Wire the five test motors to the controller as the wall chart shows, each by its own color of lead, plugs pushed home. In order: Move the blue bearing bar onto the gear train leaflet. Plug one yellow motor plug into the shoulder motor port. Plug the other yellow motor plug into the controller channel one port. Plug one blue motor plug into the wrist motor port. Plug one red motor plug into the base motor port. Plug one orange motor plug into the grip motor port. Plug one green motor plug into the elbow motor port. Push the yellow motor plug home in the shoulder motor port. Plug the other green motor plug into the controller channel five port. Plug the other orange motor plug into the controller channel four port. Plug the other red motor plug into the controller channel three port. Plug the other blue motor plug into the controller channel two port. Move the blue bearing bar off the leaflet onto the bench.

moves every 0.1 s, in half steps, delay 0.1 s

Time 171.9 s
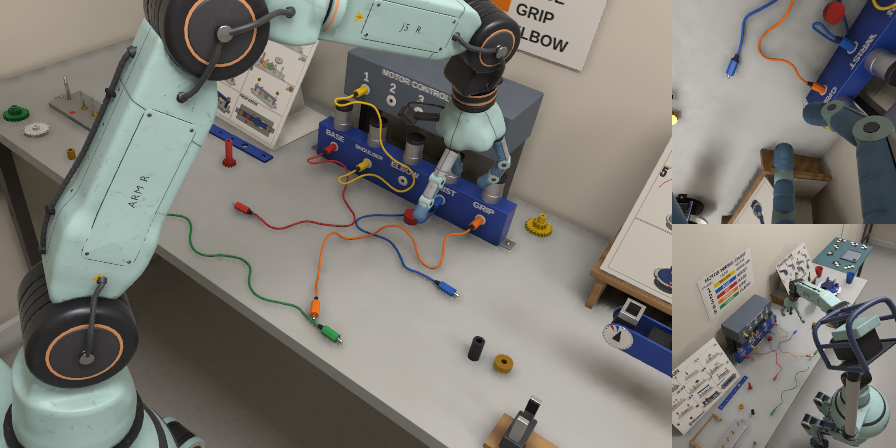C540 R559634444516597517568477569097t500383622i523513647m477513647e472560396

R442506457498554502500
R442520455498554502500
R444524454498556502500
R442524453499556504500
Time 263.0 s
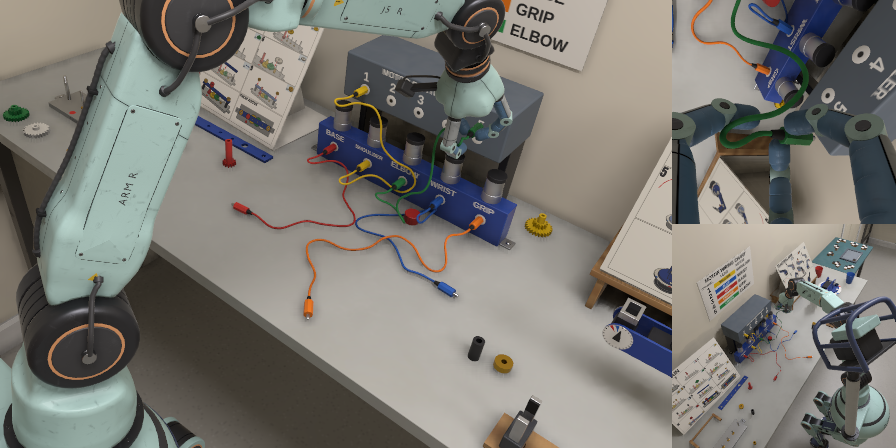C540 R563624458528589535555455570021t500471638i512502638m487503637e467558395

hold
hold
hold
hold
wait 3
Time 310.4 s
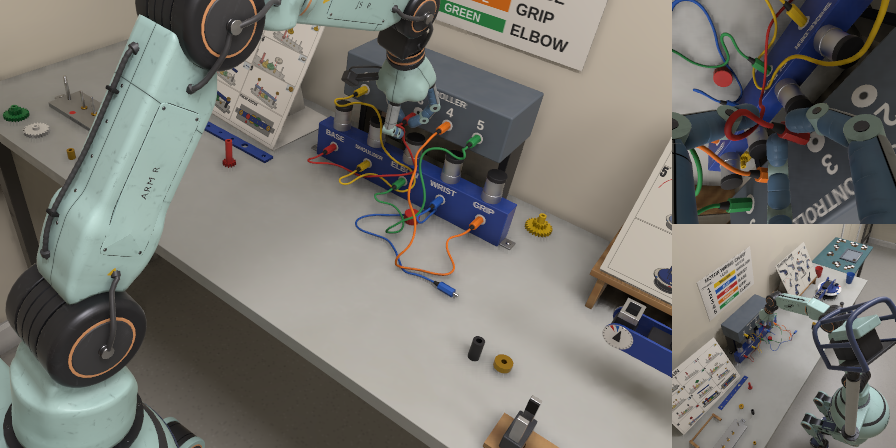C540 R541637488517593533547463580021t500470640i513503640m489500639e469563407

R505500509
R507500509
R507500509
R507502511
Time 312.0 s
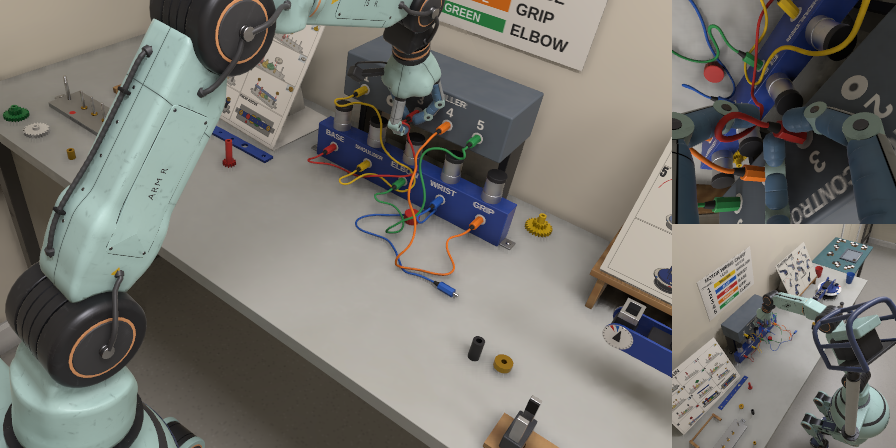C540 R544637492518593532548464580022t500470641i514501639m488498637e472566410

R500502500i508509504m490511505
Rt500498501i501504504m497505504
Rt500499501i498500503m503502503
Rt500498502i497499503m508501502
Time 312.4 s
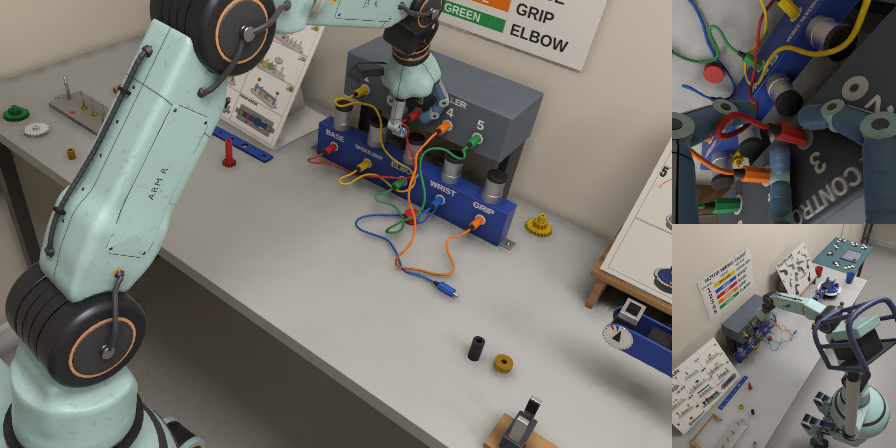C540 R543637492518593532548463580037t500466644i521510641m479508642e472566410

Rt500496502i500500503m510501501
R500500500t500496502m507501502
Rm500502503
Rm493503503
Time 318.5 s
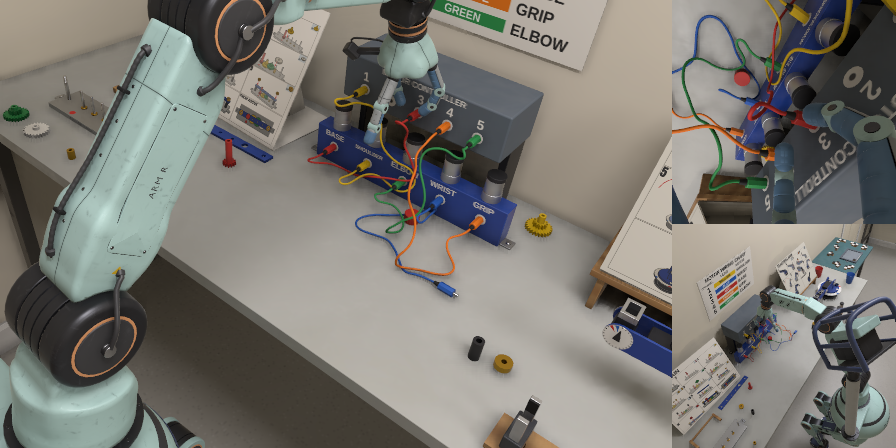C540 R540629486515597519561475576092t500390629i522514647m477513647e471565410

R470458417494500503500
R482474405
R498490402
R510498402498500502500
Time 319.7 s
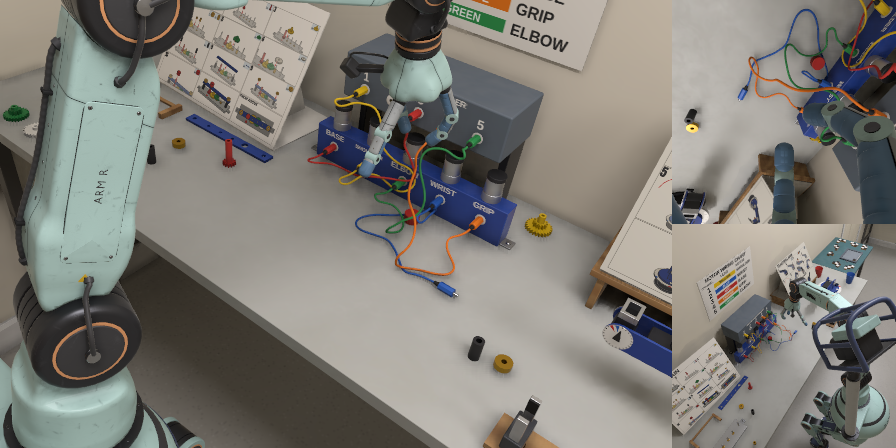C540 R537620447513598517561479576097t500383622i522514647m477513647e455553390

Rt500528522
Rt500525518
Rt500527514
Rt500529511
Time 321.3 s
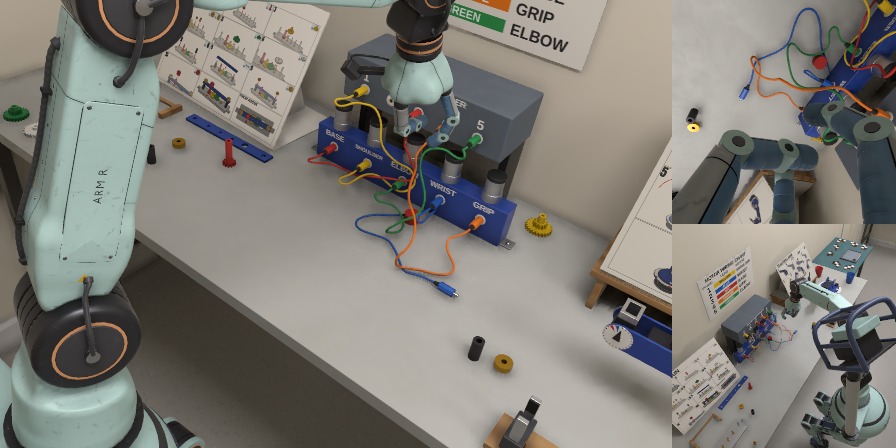C540 R539621444513598517561479576036t500525614i522514647m477513647e455553389

R527534412504500498500t500501495
R532544403504500498500t500499497
R533552409503500496500t500499497
R531572428503500496500
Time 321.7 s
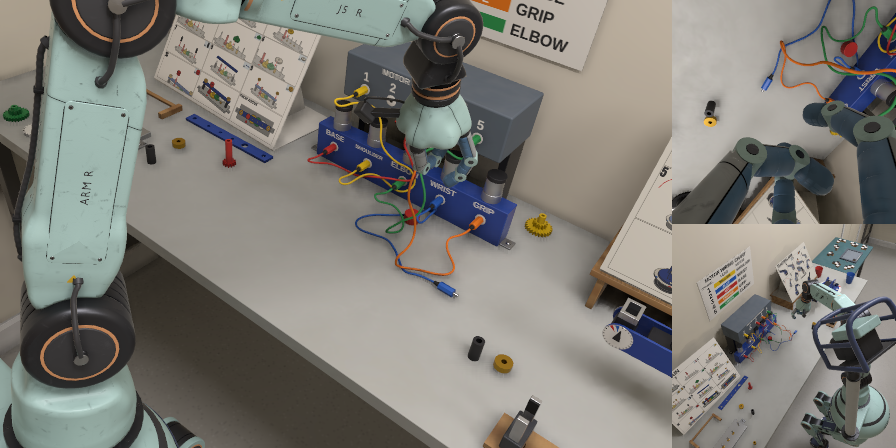C540 R544627428515597519561476576038t500528605i522514647m477513647e453552387

R530590450505500493500t500500496
R527602476507500493500t500500497
R522608497507500493500
R518602512505500493500t500500499
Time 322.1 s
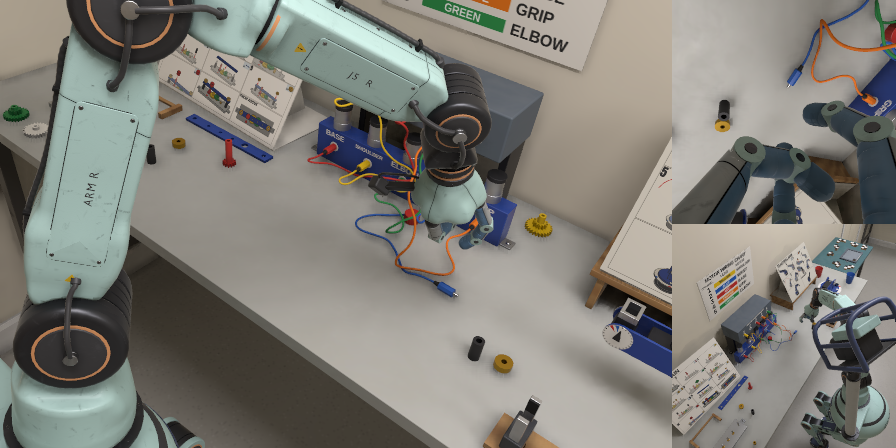C540 R551646416519595524559470574037t500527600i522514647m477513647e459553388

R514590516505500493500
R510570515505500493500
R507548511503500496500t500500501
R503526506t500501502
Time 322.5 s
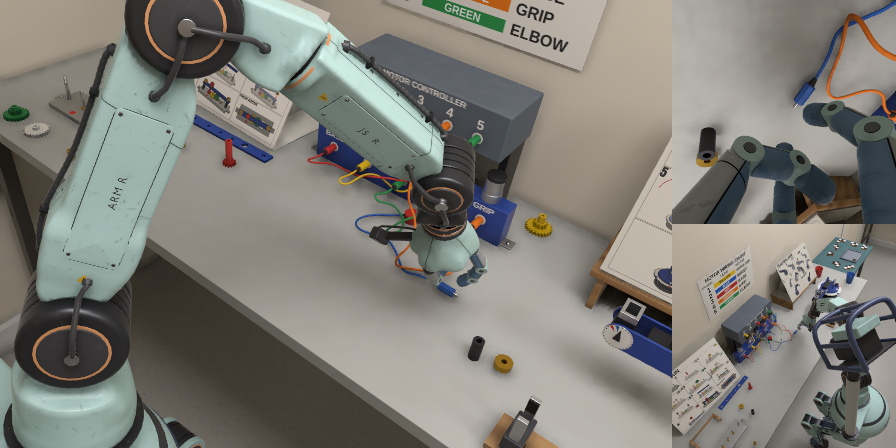C540 R555666419523593528558464573037t500527599i522514647m477513647e469557390

hold
Rt500501502
hold
Ri492495500m508495500
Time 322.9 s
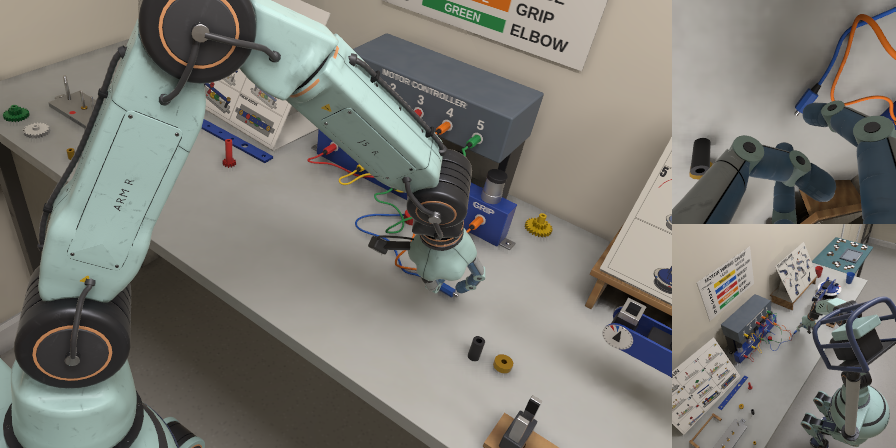C540 R555669419524593528558463573038t500528602i522514647m477513647e471558390

Ri492495501
Ri492495500m509495500
Ri494496499m506496499
hold
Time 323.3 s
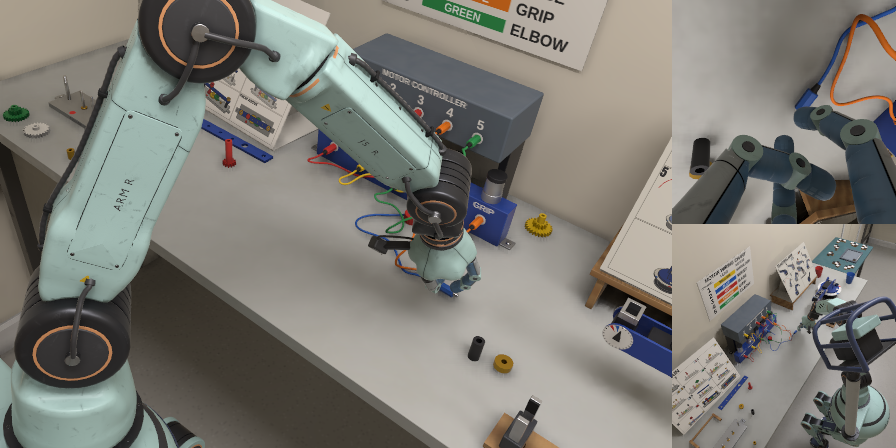C540 R555669419524593528558463573026t500529602i514509647m486508647e471558390

hold
Rm501500500
hold
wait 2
R508506515505500495500t500499499
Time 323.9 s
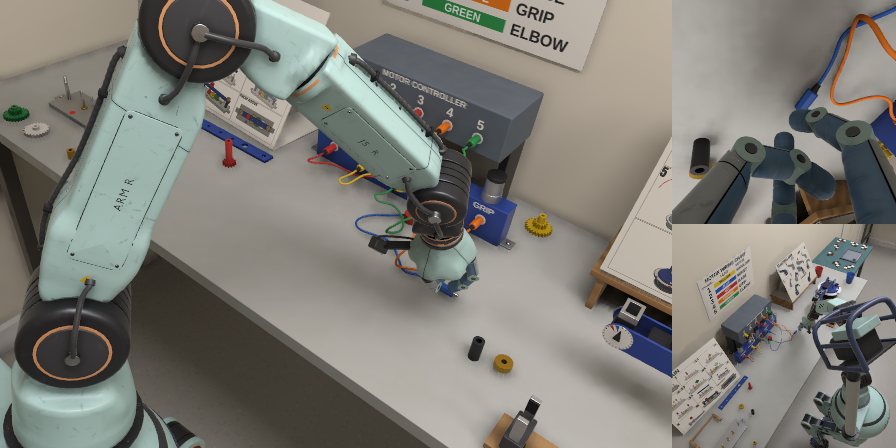C540 R555669419524593528558463573021t500529602i512507647m488507647e471558390

R516512532511500493500t500499498
R519514540515500490500
R519516542517500488500
R517520540515500488500t500500501
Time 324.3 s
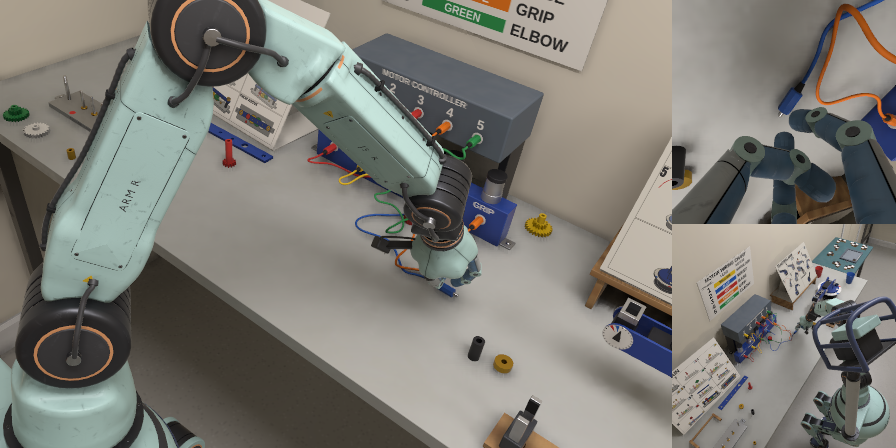C540 R558671425528590535556456570021t500528600i512507647m488507647e473559391

R516526534513500490500
R511534523t500501502
R503540508504500498500
R487528490
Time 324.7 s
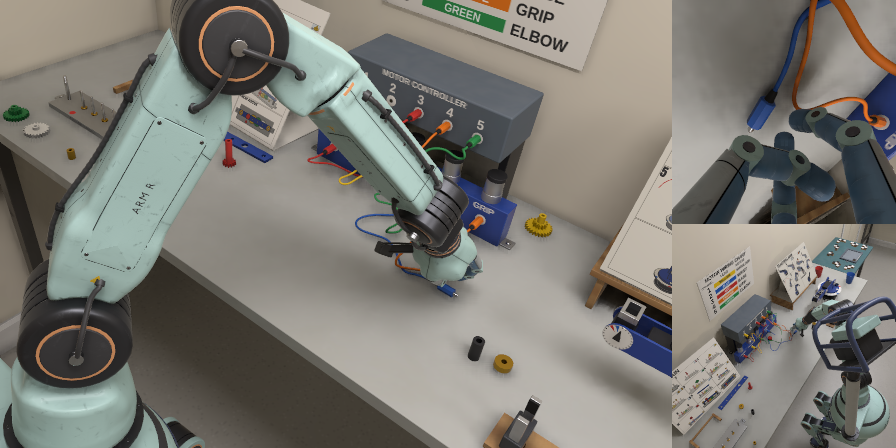C540 R561677433534584542553446566021t500528602i512507647m488507647e479563394

R473510473t500499498
R465500464
R465502462
R465502464
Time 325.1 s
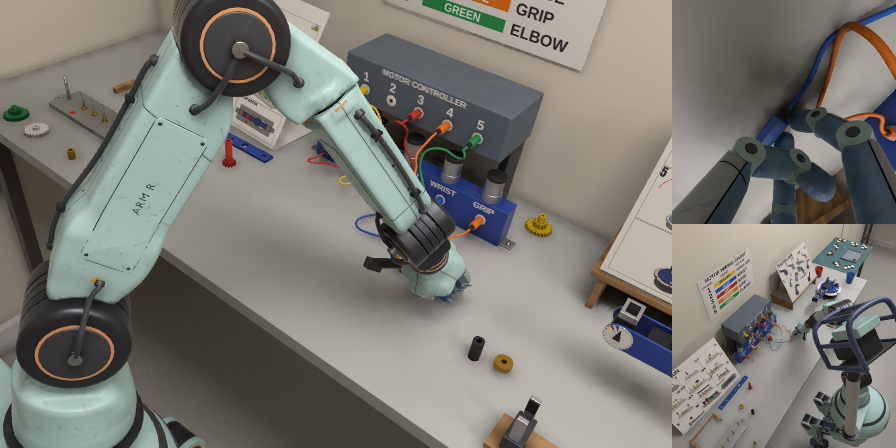C540 R557680428534584543553445565021t500528601i512507647m488507647e478562393

R465502464
R465500464t500501501
R466500466
R465500464t500501502
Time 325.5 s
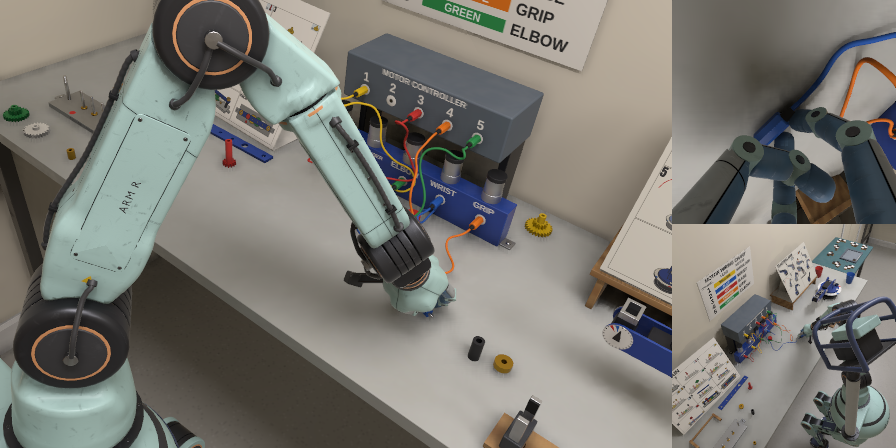C540 R549680420534584543552445565021t500528601i512507647m488507647e473559390

R468496468t500500501
R482478482498500502500
R496460497495498507500t500499498
R496454497486498514500
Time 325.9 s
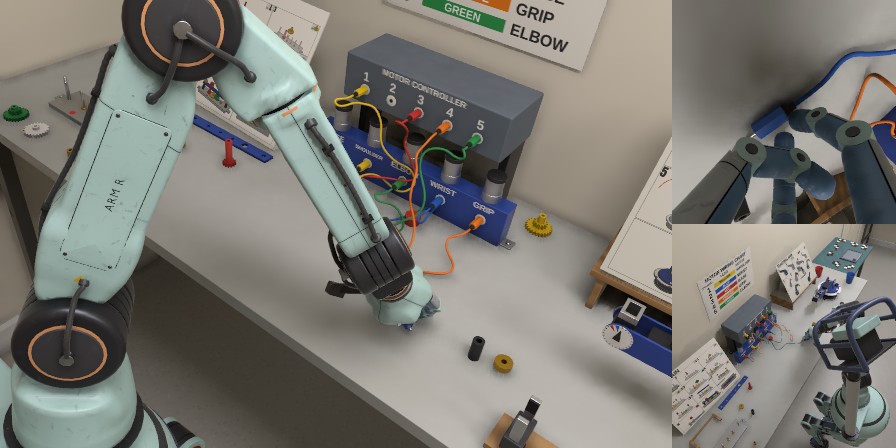C540 R543678413534584543553446565021t500528602i512507647m488507647e468556388

R493454489476500519500
R492456485474502519500
R492462487476502517500
R497478490483500512500t500501501
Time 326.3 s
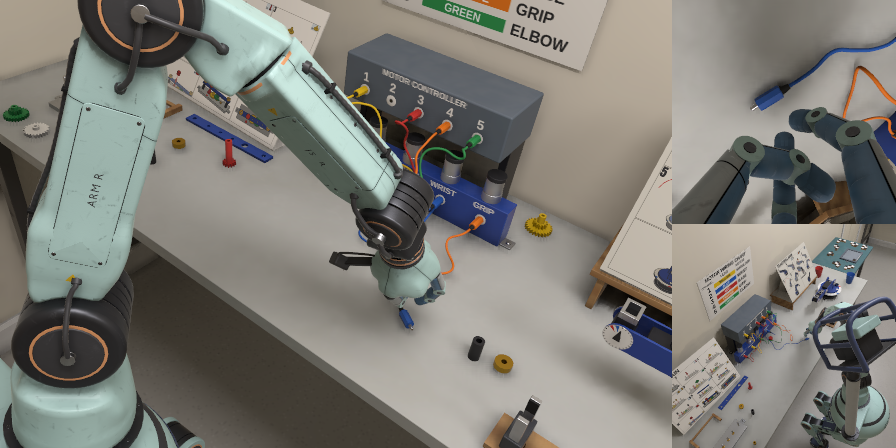C540 R541668411523592530558462572020t500528600i512507647m488507647e460553387

R500492496
Rt500501502
Rt500500501
R500502500500502500500
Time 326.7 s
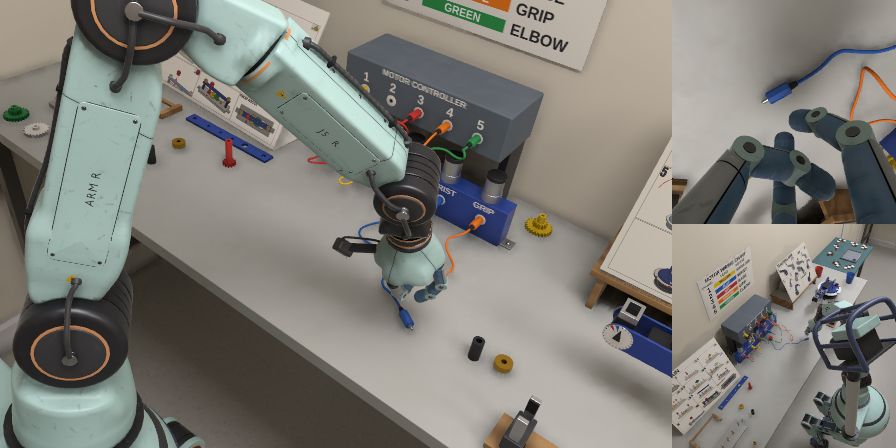C540 R541665410518595523560470574021t500528602i512507647m488507647e459553387

R500502502500510500500t500499498
R499502504498522500500
R499502504498534500500
R500502504498546502500
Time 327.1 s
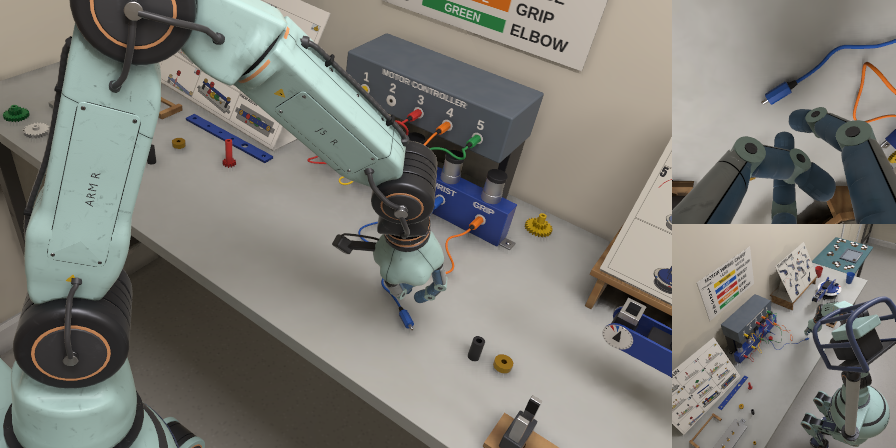C540 R541666410520596521566471569021t500528601i512507647m488507647e458553387

R501502506498552502500
R501504508498554502500t500501501
R499504508500554502500
R501502506500554502500t500501502
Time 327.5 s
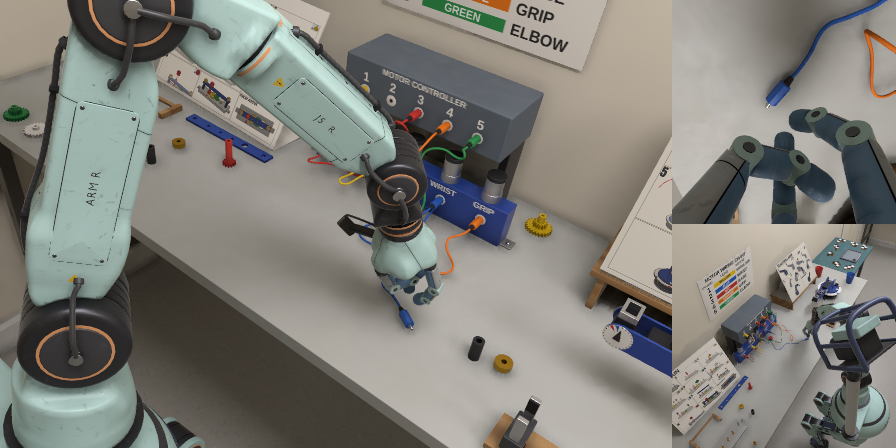C540 R541666411524596511587473541021t500528601i512507647m488507647e457553388

R501502506498554502500t500500501
R501504506499554504500
R501504508500554504500t500499498
R501504508500554502500
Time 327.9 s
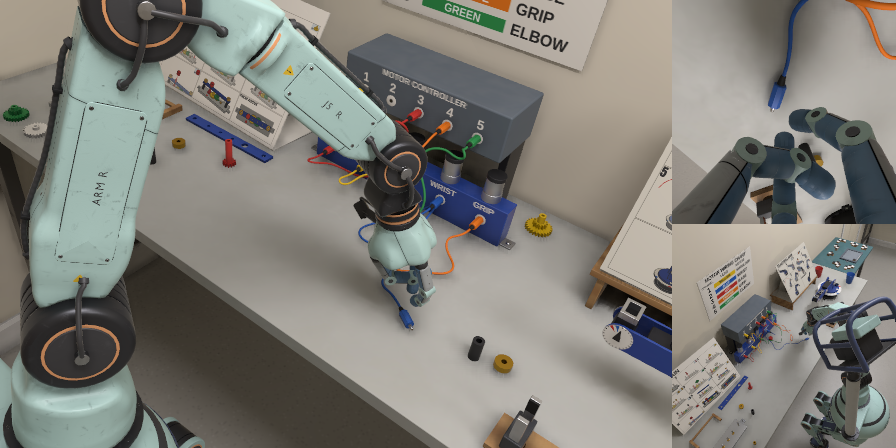C540 R541667412524597500597476503021t500528602i512507647m488507647e459554390

R499504506500554502500
R499504506502554502500
R501504506502556502500
R503504506502554504500t500500501
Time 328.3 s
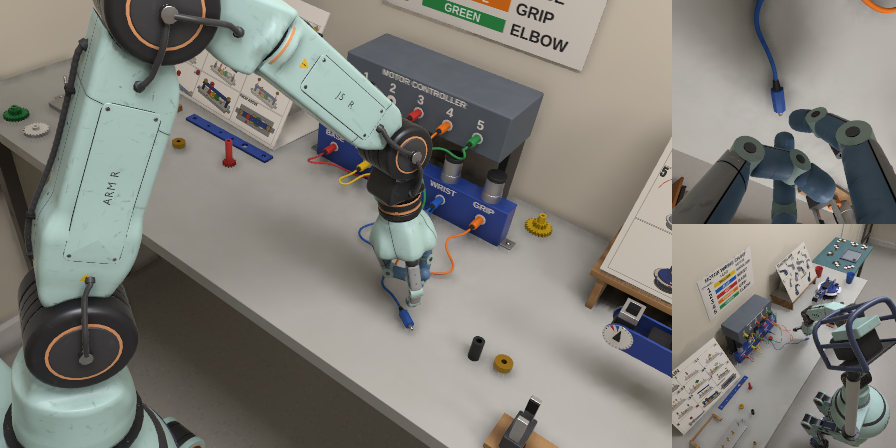C540 R540668414520597491589478459020t500528600i512507647m488507647e463556392

R503504506502554504500t500501501
R501504506502554502500t500501502
R501504506502554502500
R501502506504552501500
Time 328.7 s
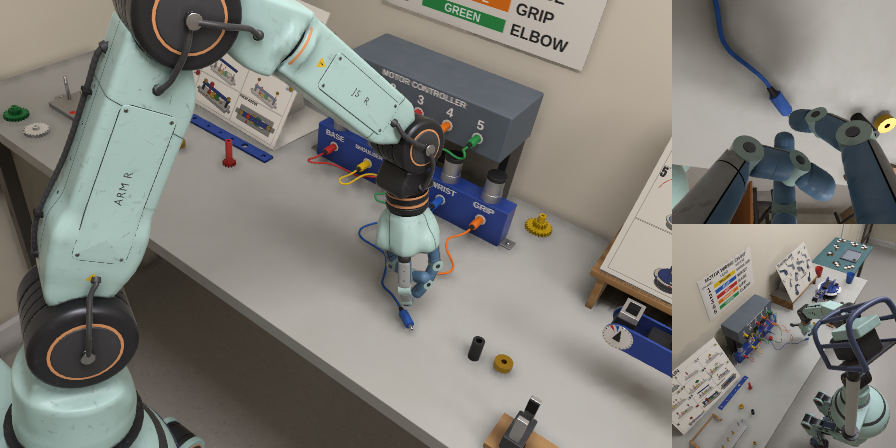C540 R540669415514598486569480430021t500528602i512507647m488507647e466557394

R501504506504548501500t500499498
R500504504502542500500
R500502502502534500500
R500500502502524502500
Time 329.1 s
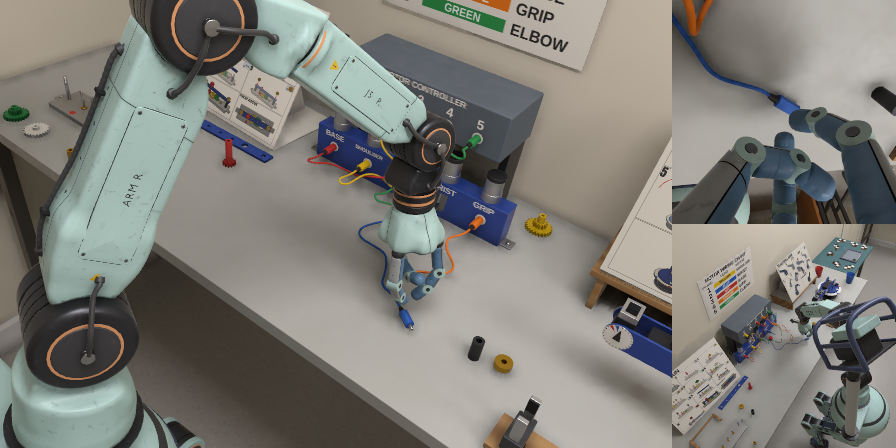C540 R540670416507598484539482410021t500528601i512507647m488507647e470559396

hold
R500502500500504500500
Rt500501501
R500500500t500501502
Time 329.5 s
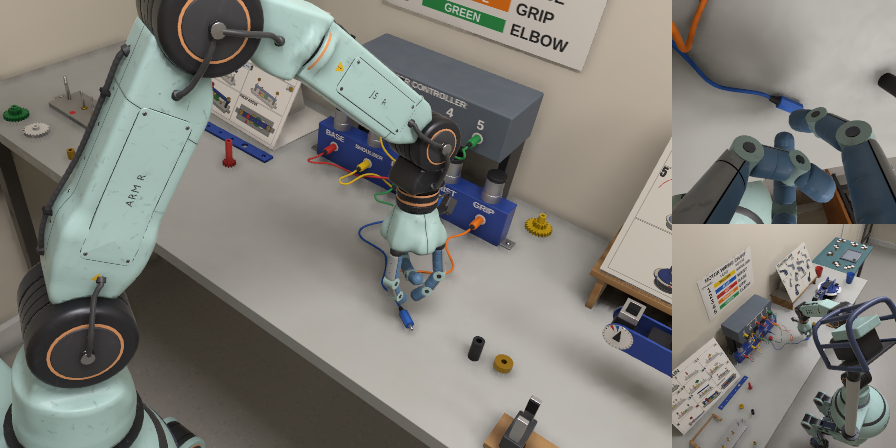C540 R540670416505599484529483406020t500528600i512507647m488507647e471559396

Rt500497511i508505500m492504500
Rt500486525
Rt500484525i509505500m491505500
Rt500489510i506503500m494504500
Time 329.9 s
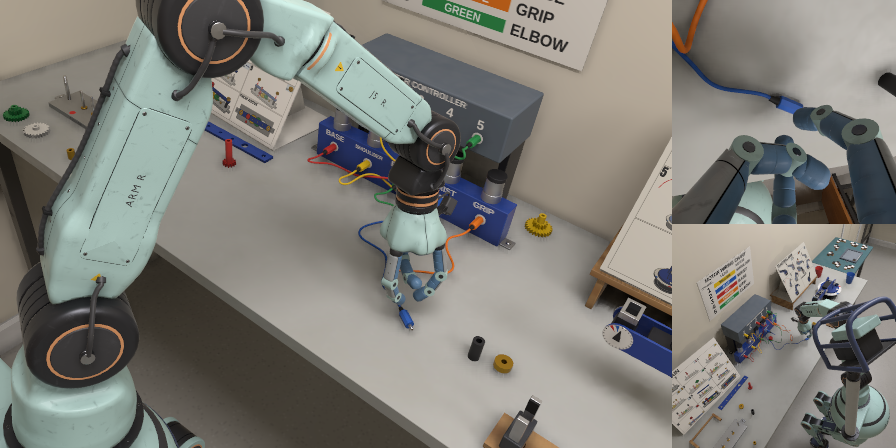C540 R540670416505599484529483406025t500524614i517510646m483510646e471559396

Rt500488507i504502500
Rt500475519m498501500
Rt500475519
Rt500473515
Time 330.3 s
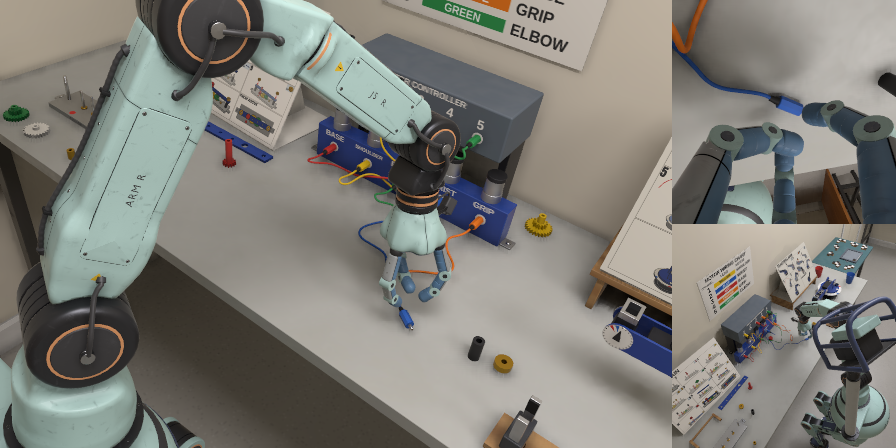C540 R540670416505599484529483406021t500503634i522513646m478513647e471559396

Rt500472509
Rt500472506
Rt500473502
Rt500474499
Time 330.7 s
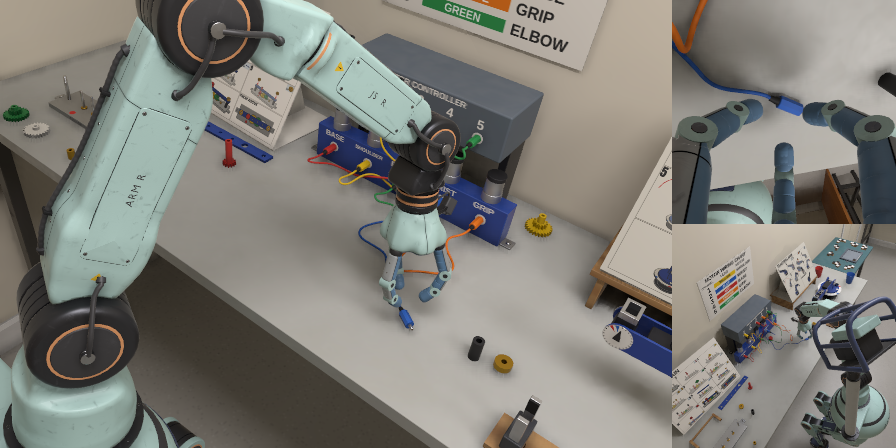C540 R540670416505599484529483406041t500466652i523513646m477513647e471559396

Rt500474497
Rt500474495
Rt500475493
Rt500475491
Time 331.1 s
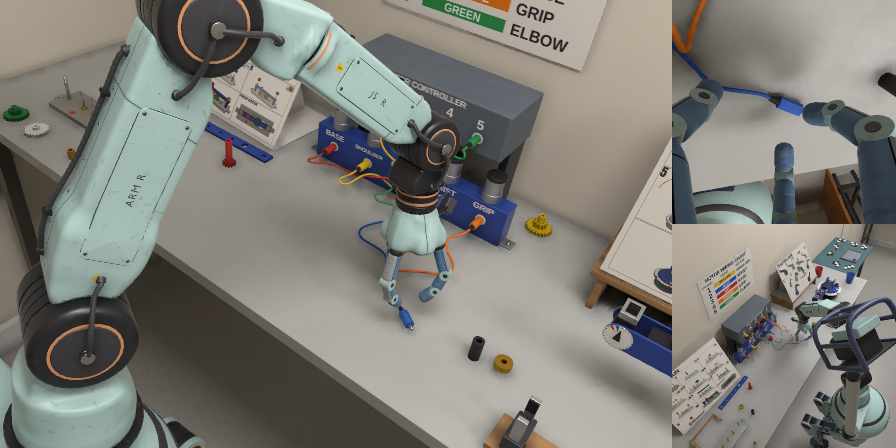C540 R540670416505599484529483406064t500433649i523513646m477513647e471559396

Rt500476489
Rt500481489
Rt500486491
Rt500491494
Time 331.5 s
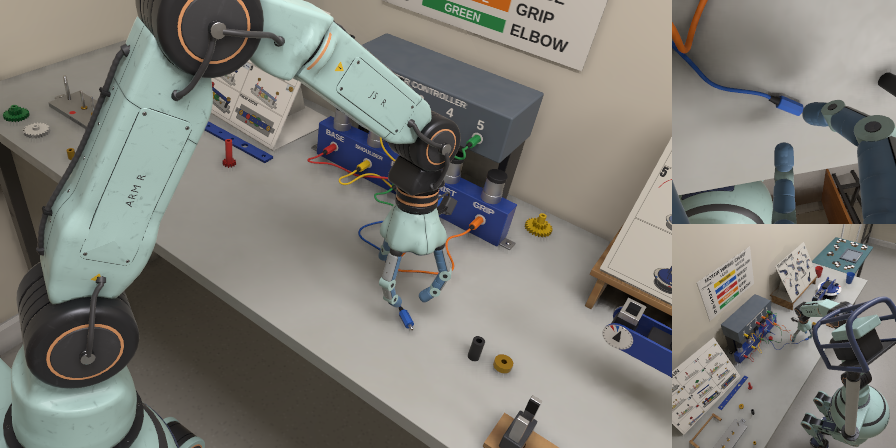C540 R540670416505599484529483406084t500402637i523513646m477513647e471559396

Rt500494496
Rt500495497
Rt500495496
Rt500495496
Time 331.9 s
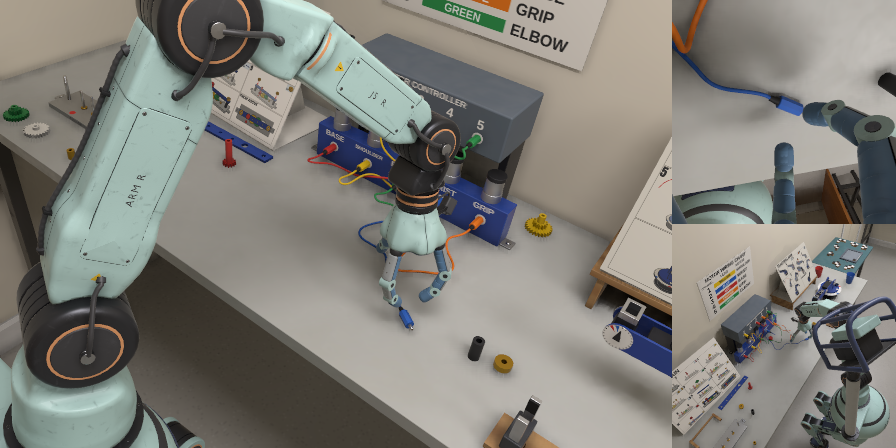C540 R540670416505599484529483406091t500392630i523513646m477513647e471559396

R500512502t500495496
R498528502500498500500t500495496
R498534502t500495495
R499530504500498500500
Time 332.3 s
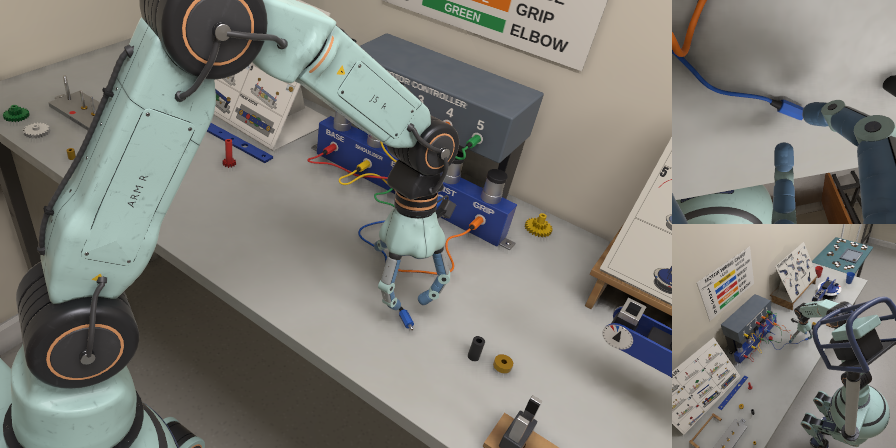C540 R540673416505599484529483406095t500386625i523513646m477513647e472560397

R499526504
R498524502
R498516502t500499499
hold
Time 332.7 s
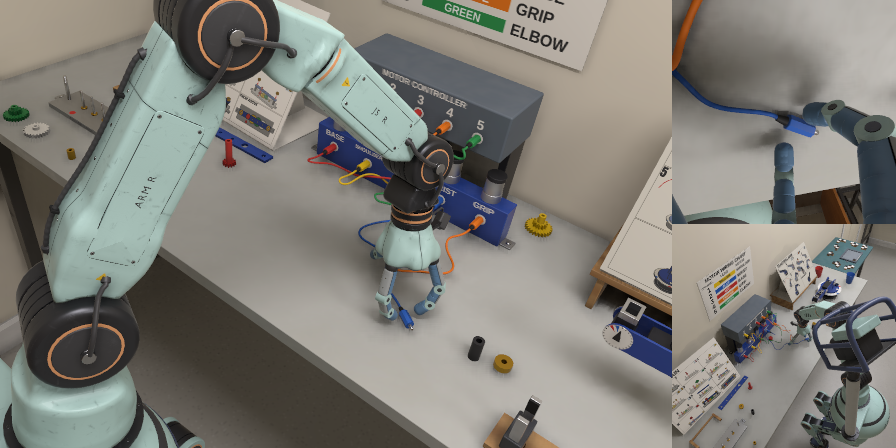C540 R540679417505599484530483406097t500383623i523513646m477513647e475562399

R500502500
hold
R500500500i495497500m504497500
Ri493496501m507496501
Ri493496501m507496501
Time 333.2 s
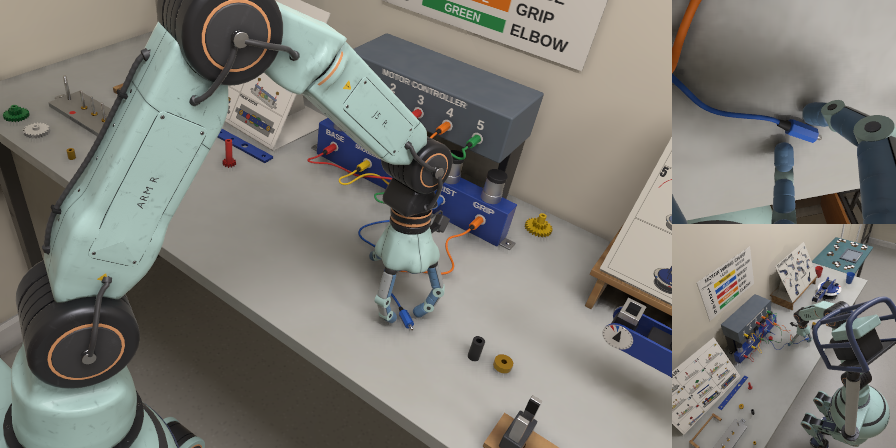C540 R540680417505599484530483406096t500382622i522513647m478513647e475562399

Ri493496501m508496501
Ri491495499m509495499
hold
Ri492496497m508496497
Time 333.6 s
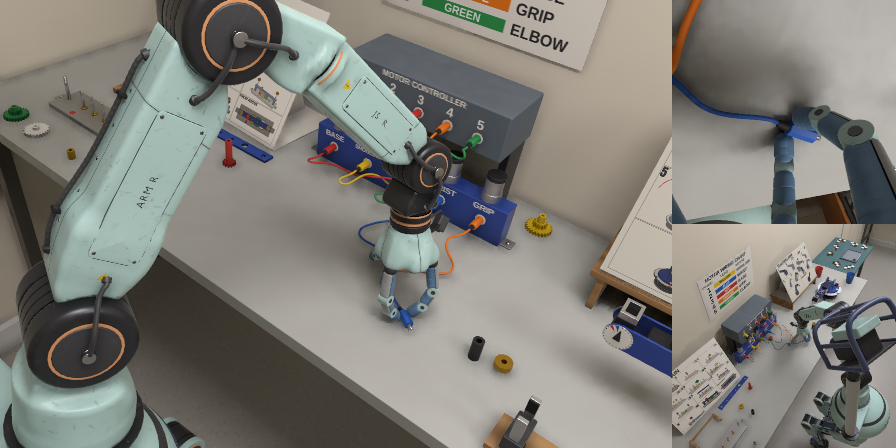C540 R540680417505599484530483406083t500382622i514508648m487508648e475562399

Ri488495496m511495496
Ri486495495m514495494
Ri485496494m516496493
Ri482497492m518497492
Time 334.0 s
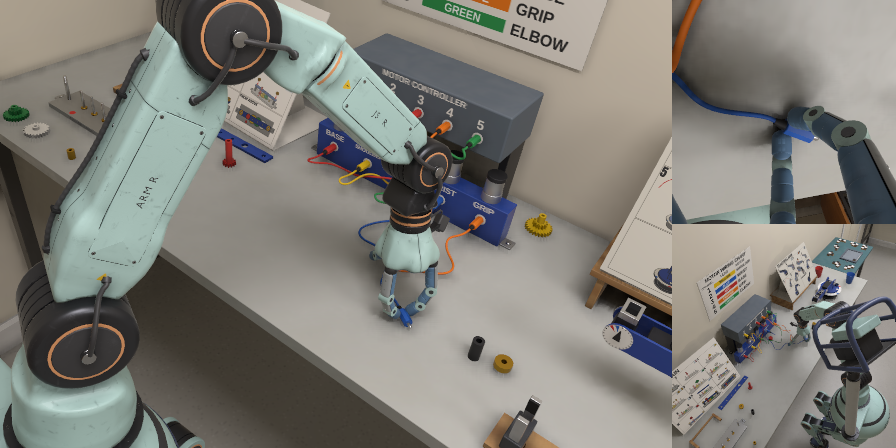C540 R540680417505599484530483406080t500382622i512505648m488505648e475562399

Ri481498491m520498491
hold
R500500500t500513512i491498492m508498492
R494486503t500542524i488495484m512495484
